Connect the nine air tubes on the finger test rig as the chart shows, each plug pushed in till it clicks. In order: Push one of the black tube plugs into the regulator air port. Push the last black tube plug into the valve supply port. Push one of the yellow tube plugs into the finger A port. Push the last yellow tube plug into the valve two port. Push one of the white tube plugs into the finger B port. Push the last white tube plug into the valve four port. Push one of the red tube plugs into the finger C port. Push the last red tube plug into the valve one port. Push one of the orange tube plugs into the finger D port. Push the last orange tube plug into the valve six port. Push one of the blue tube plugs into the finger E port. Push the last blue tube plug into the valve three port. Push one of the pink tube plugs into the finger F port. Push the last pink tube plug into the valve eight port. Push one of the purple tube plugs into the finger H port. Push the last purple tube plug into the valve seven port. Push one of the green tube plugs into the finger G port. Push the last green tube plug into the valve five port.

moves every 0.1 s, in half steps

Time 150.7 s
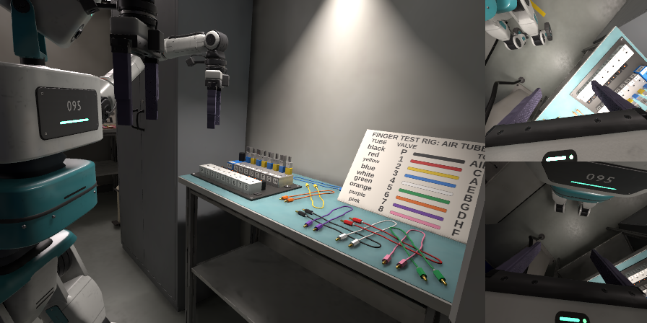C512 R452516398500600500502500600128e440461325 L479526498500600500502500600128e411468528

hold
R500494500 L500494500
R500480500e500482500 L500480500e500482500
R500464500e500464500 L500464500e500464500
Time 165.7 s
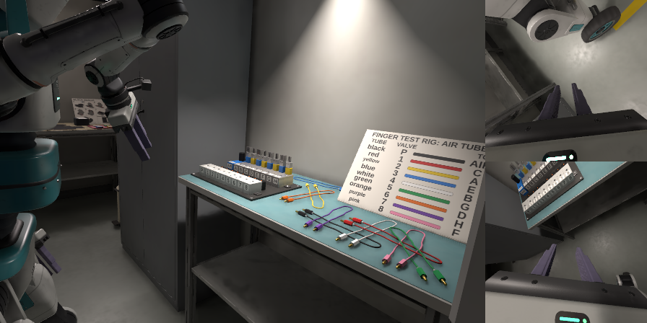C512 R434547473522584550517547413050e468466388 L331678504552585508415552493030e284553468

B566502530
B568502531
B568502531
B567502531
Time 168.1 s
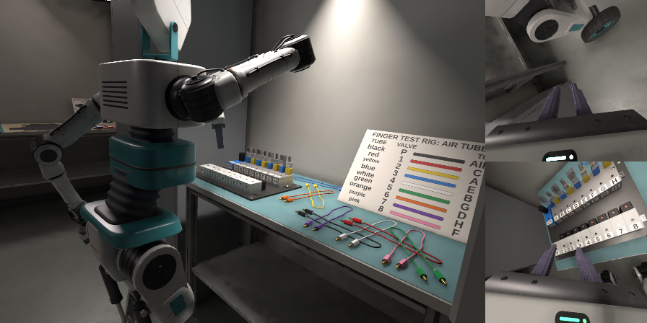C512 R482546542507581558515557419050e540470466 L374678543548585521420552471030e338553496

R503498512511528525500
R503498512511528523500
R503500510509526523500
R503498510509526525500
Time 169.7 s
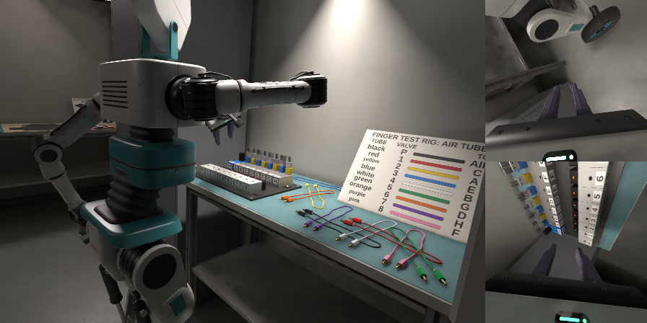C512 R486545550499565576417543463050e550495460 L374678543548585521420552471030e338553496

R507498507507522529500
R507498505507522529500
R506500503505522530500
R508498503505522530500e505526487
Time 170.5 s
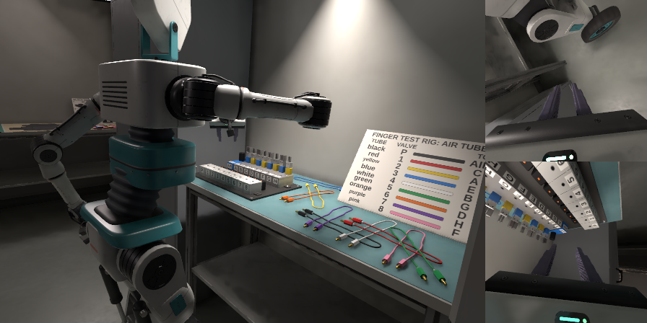C512 R489544552499557582400501498050e552510455 L374678543548585521420552471030e338553496

R512500499503520530500
R514500498503522530500
R516500496501522530500
R515500494501522530500
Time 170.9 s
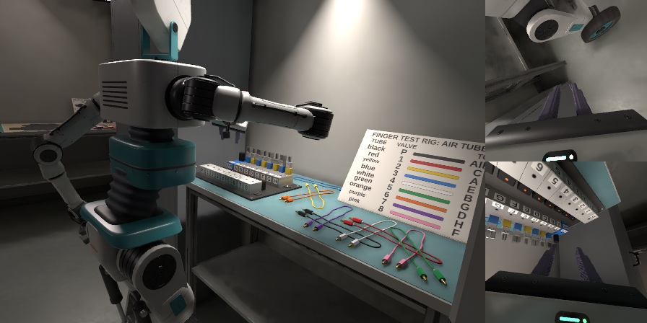C512 R492544552499556583404478514050e553516451 L374678543548585521420552471030e338553496

R517502492499522530500
R519502492499522528500e502512482
R517502492499520526500
R511502495500512516500
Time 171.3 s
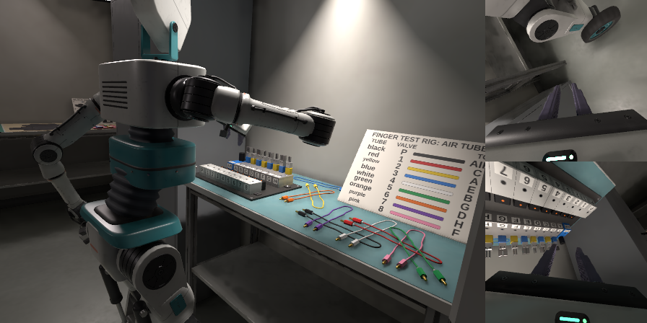C512 R496544550501556583415457530050e553519447 L374678543548585521420552471030e338553496

R504500498501504506500
hold
hold
R509502495497510512500
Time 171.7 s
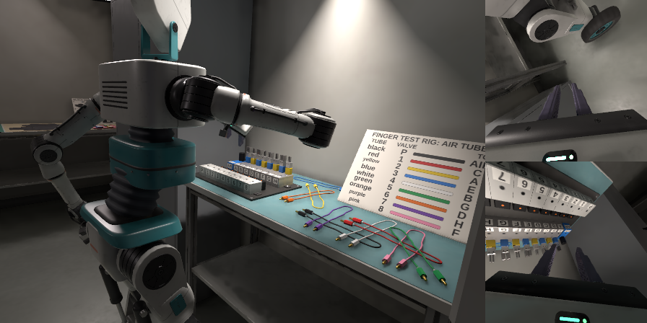C512 R497544550501556583416455531050e553520446 L374678543548585521420552471030e338553496

R519504488497520525500
R524504483497522529500
R524504481495522531500
R526508479495522531500
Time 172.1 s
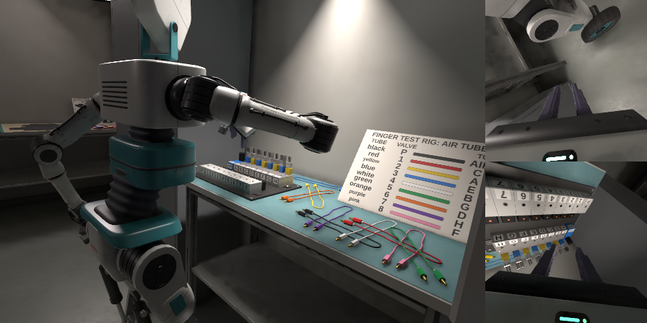C512 R502545546502559581434440545050e553522441 L374678543548585521420552471030e338553496

R526510477495522529500
R527510475493522529500
R529510473493522529500e503494457
R531510470493522529500
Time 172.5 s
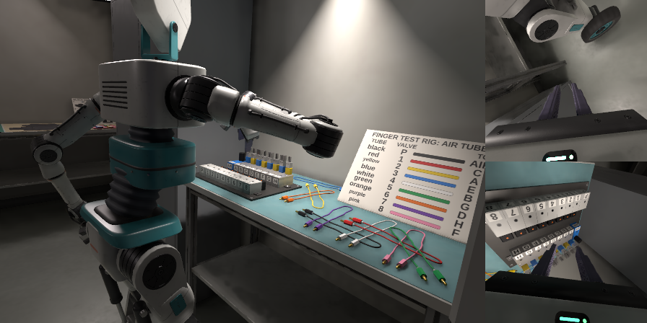C512 R508547541501563578457430557050e554523432 L374678543548585521420552471030e338553496

R531510468493522529500
R532512466493520529500
R534512464491520529500
R536512462491522529500
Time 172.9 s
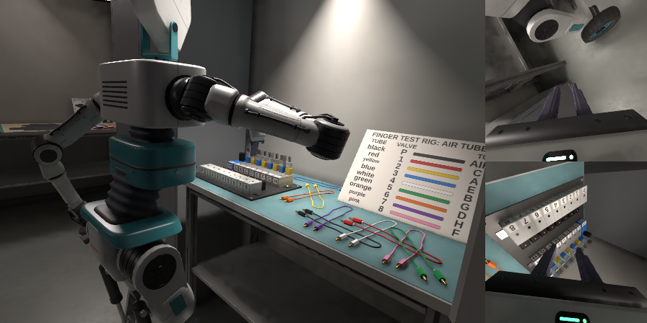C512 R515550533499567574484427566050e553522421 L374678543548585521420552471030e338553496

R535512458493522531500
R537512455493520531500
R539514453491518531500
R541512453491518531500
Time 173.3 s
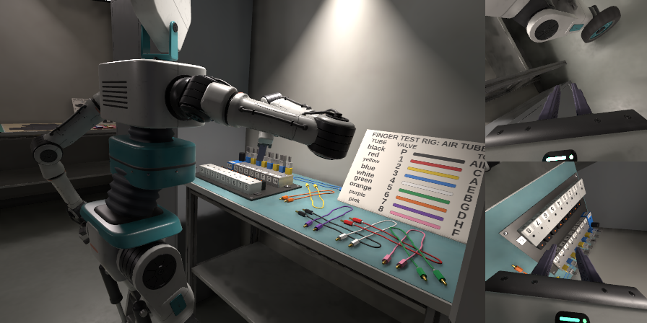C512 R523553523494571570512431571050e550518406 L374678543548585521420552471030e338553496

R541512451491518531500
R542514447491518531500
R544514445491518531500
R542512445491516531500
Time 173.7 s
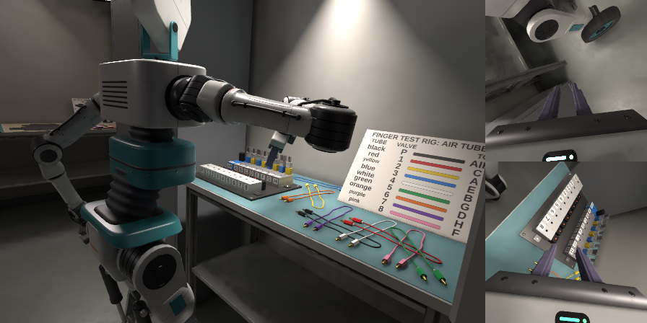C512 R533555512486573567538441572050e545512392 L374678543548585521420552471030e338553496

R542512445492514533500
R544514443490514533500
R544512441490514533500
R544512441490514533500
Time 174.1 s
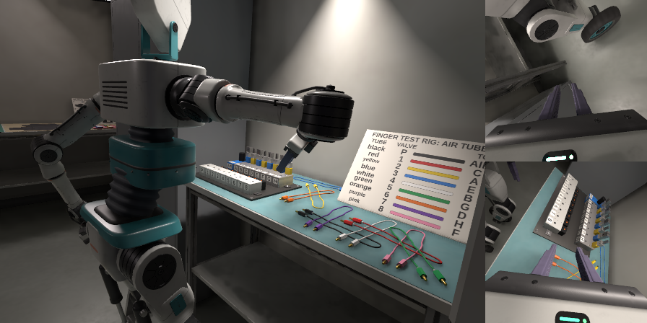C512 R543558499475573564559459570050e539507383 L374678543548585521420552471030e338553496

R544512441488514532500
R544512441488512532500
R543514439488512534500
R543524439486512532500
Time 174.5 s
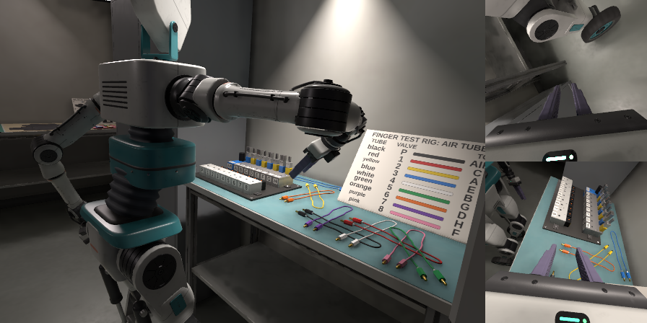C512 R553561485463570561573482566050e538505381 L374678543548585521420552471030e338553496

R540536443485510530500
R528560461490506521500
R516574480495504511500
R505552493496502502500
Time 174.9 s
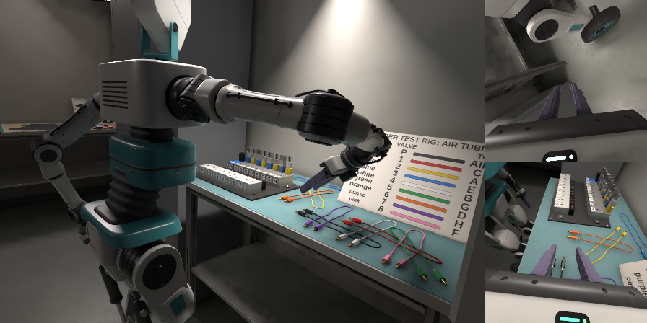C512 R559573477454567558578500562050e540509384 L374678543548585521420552471030e338553496

R502518498
hold
hold
hold
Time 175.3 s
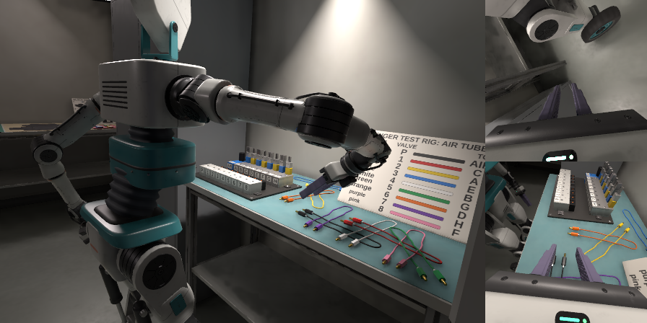C512 R559575476455568557579500562050e540510384 L374678543548585521420552471030e338553496

R500500500500500500473
hold
hold
hold
hold
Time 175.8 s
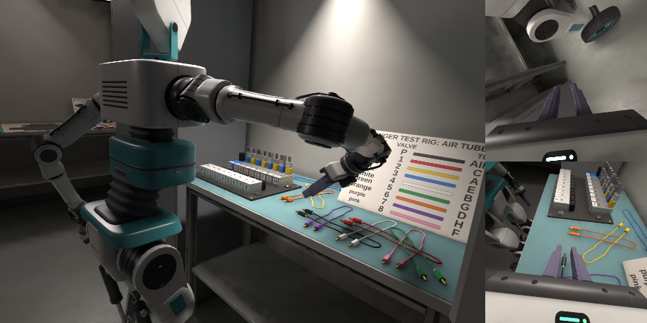C512 R559575476455568557579500562023e540510384 L374678543548585521420552471030e338553496

hold
R502512498
R505538493500504500500
R509552491
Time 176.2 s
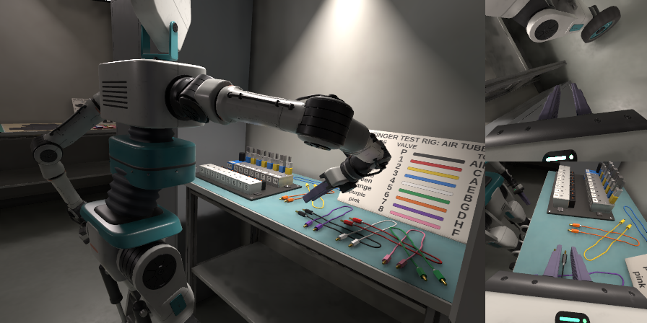C512 R560580475456568558579500561023e540511385 L374678543548585521420552471030e338553496

R507550489500504500500
R505542491
R504534496
R502524498
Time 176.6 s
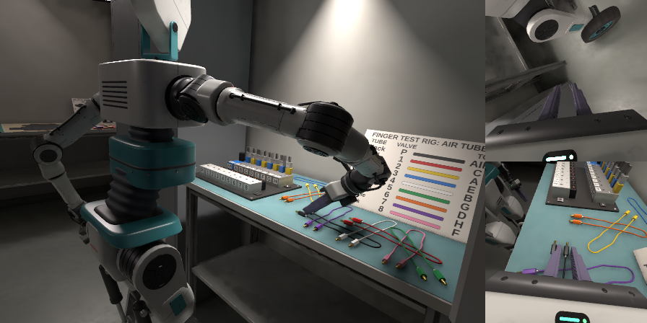C512 R561589474456568559580500560023e541514386 L374678543548585521420552471030e338553496

R502510498
hold
hold
R502506498498500498477
hold
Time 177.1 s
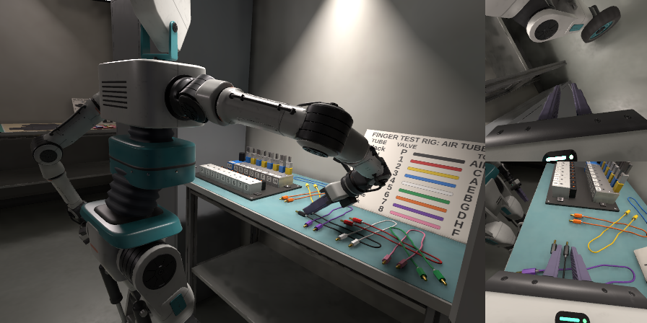C512 R561589474456568559580500560023e541514386 L374678543548585521420552471030e338553496

R502508498
hold
R502508500500500500500
hold
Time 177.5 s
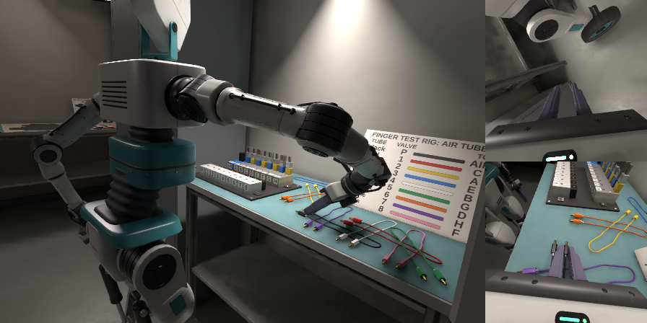C512 R561589474456568559580500560012e541514386 L374678543548585521420552471030e338553496

hold
hold
R497472506495496494500
R487434514493492493500
R474412523497488494500
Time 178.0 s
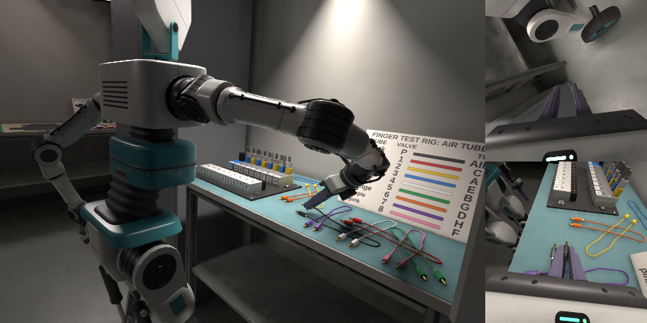C512 R560582475456571556578499562012e540511385 L374678543548585521420552471030e338553496

R465412528502482498500
R463412530504478500500
R463410530506478499500e512494513
R468406522507480495500
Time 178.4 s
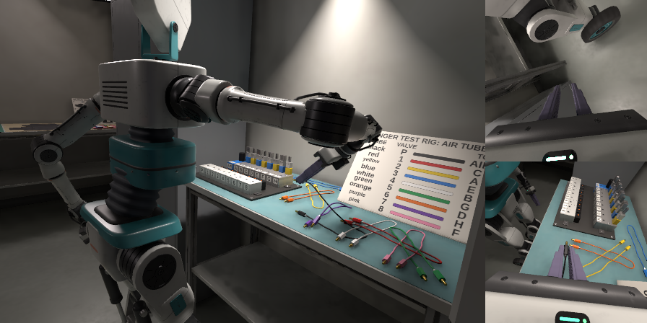C512 R552562481450570551568496573012e542510387 L374678543548585521420552471030e338553496

R475402511505482493500
R484404498505486491500
R491404491505490487500
R493402489504492485500
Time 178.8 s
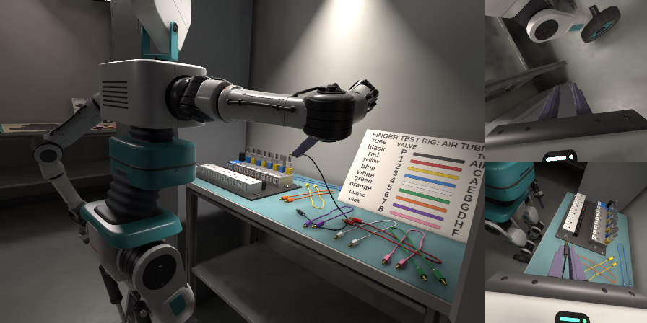C512 R548541482451573548560488579012e542507387 L374678543548585521420552471030e338553496

R494402487506492485500
R495402489508494483500
R495402489508498483500
R497402490510500483500
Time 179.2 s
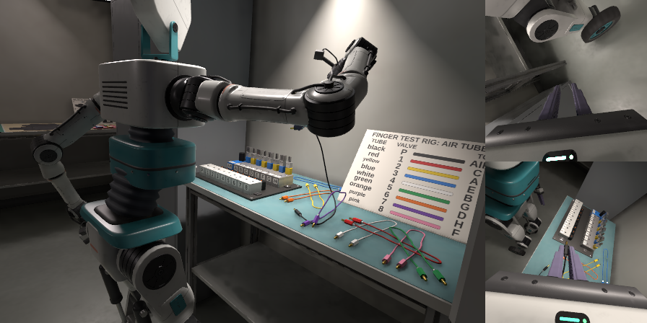C512 R547519479459576550554476580012e543504388 L374678543548585521420552471030e338553496

R497400490514502482500
R497400492516504484500
R495400494516506484500
R498398500518508484500e510482519
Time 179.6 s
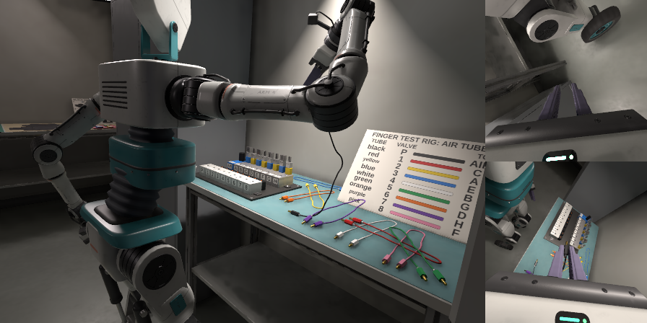C512 R546496477471575560552460575012e545501391 L374678543548585521420552471030e338553496

R498396504522508483500e510478519
R500396504522508485500e513480525
R503396506525510487500e513474529
R503396508525512489500
